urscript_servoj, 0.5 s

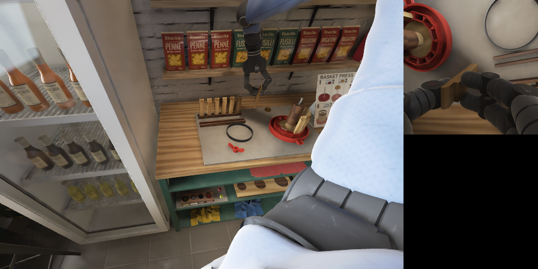R joints -25 131 3 98 -71 27 64, 607 -735 220, -17 -17 -97, 66 71 -25, 7, tips 0 -33 176, 15 -3 168, -15 -3 168. Torso joints 618. Base. Camera 123 -55 639, 60 -41 -68, -57 -82 0
servoj([-0.4441, 2.2833, 0.0487, 1.7073, -1.2456, 0.4664, 1.1208])
rq_move(243)
set_thumb([0.000, -0.033, 0.176])
set_index([0.015, -0.003, 0.168])
set_middle([-0.015, -0.003, 0.168])
set_torso([0.618])
set_base([0.000, 0.000, 0.0000])

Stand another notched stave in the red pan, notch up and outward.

servoj([-0.4656, 2.2715, -0.1482, 1.4728, -1.2277, 0.7065, 1.6106])
rq_move(255)
set_thumb([0.000, -0.024, 0.174])
set_index([0.015, -0.009, 0.165])
set_middle([-0.015, -0.008, 0.165])
